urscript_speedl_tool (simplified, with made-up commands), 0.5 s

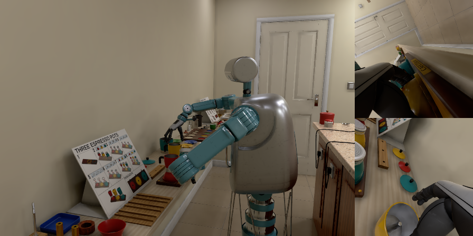R -15 439 1841, 0 100 -1, -87 -1 -49, 96, tips 15 -9 124, 24 102 125, 7 103 125. L 14 508 1516, -76 34 55, -59 -1 -81, 78, tips 15 1 125, 24 -94 126, 7 -91 125. Base. Camera 551, 0 16 99, 100 0 0

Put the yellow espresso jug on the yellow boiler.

right: speedl(in_tool([-0.002, 0.001, 0.020, 0.00, 0.00, 0.00]), a=5)
right: rq_move(0)
right: set_thumb([0.000, 0.000, 0.000])
right: set_index([0.000, 0.000, 0.000])
right: set_middle([0.000, 0.000, 0.000])
left: speedl(in_tool([0.000, -0.001, 0.000, 0.00, 0.00, 0.00]), a=5)
left: rq_move(92)
left: set_thumb([0.002, -0.039, -0.010])
left: set_index([-0.002, 0.021, -0.001])
left: set_middle([-0.002, 0.020, -0.004])
set_base([0.000, 0.000, 0.000])
